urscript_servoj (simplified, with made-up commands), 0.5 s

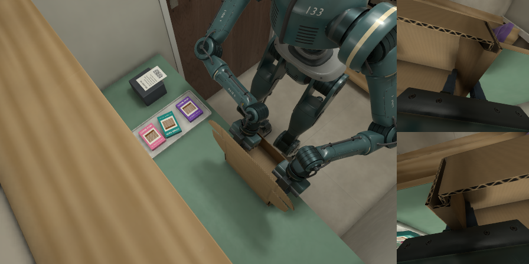R joints 56 -2 -91 82 31 -84 88, 439 96 25, 43 0 -90, 1 100 0, 12. L joints 2 37 -8 114 31 -82 20, 444 313 46, 43 -2 -90, 2 100 -2, 27. Torso joints 440. Base. Camera 732 394 1060, -20 -40 -90, -77 63 -10
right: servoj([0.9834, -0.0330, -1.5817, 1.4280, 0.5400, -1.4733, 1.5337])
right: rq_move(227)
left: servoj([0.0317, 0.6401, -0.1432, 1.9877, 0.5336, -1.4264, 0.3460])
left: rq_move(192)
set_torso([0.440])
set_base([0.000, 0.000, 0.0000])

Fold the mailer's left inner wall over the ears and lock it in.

right: servoj([0.9779, -0.0283, -1.5918, 1.4337, 0.5260, -1.4595, 1.5385])
right: rq_move(248)
left: servoj([0.0143, 0.6501, -0.1374, 1.9827, 0.5246, -1.3988, 0.3310])
left: rq_move(223)
set_base([0.000, 0.000, 0.0003])
